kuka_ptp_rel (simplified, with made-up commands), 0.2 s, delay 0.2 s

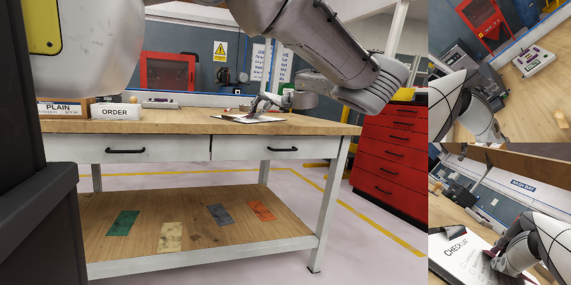R joints 5 67 6 81 135 -48 -71, 619 -563 882, 55 39 -74, 61 43 67, 2, tips 16 37 135, 25 56 136, 7 55 135, -11 55 131. L joints 106 48 -77 81 -100 77 -123, 695 57 1134, 0 0 -100, -100 0 0, 104, tips 9 10 133, 25 -112 135, 6 -113 135, -11 -113 131. Torso joints 655. Camera -224 -185 967, 94 -23 -25, -22 -97 6

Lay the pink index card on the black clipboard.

R: GRIP(6.6)
R: SET_thumb({thumb_x -0.4, thumb_y -2.5, thumb_z -0.2})
R: SET_index({index_x 0.1, index_y 3.0, index_z 0.1})
R: SET_middle({middle_x 0.0, middle_y 2.9, middle_z 0.0})
R: SET_ring({ring_x 0.0, ring_y 2.0, ring_z 0.0})
